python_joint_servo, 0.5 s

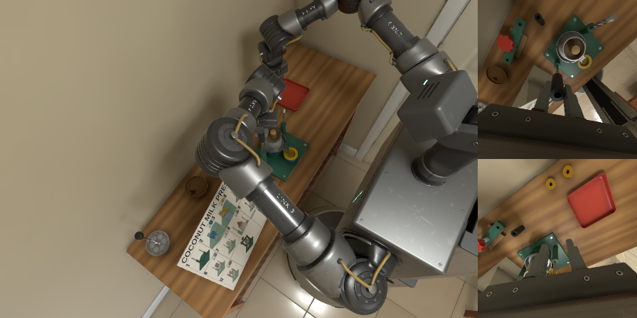R joints 109 26 -123 90 -65 17 -9, 575 -251 1056, 0 0 -100, -31 -95 0, 34. L joints 113 -6 -110 90 -68 23 -57, 486 -33 1114, 0 0 -100, -89 -45 0, 23. Torso joints 839. Base. Camera 191 359 1993, 32 -28 -91, -82 -56 -11
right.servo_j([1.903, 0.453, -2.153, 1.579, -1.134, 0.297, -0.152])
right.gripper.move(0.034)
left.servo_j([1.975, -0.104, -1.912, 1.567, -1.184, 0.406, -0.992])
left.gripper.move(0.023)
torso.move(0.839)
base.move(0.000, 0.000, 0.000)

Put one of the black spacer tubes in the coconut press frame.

left.servo_j([1.952, -0.108, -1.923, 1.568, -1.174, 0.383, -0.987])
left.gripper.move(0.017)
